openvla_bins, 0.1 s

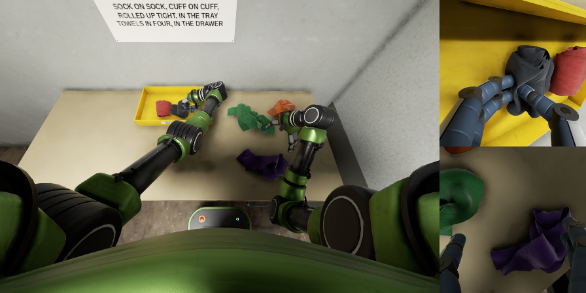R 274 -42 733, 0 45 89, 61 71 -36, 126, tips 0 -75 145, 12 74 147, -12 74 146. L -180 -219 916, -51 28 81, -86 -24 -46, 1, tips 0 14 145, 12 -5 147, -12 -4 147. Base. Head 0 63. Camera 1573, 0 -45 -89

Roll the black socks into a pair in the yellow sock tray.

128 128 128 128 128 128 255 128 128 128 128 128 128 128 128 128 128 127 127 128 133 126 0 128 128 128 128 128 128 128 128 128 128 128 128 128 128
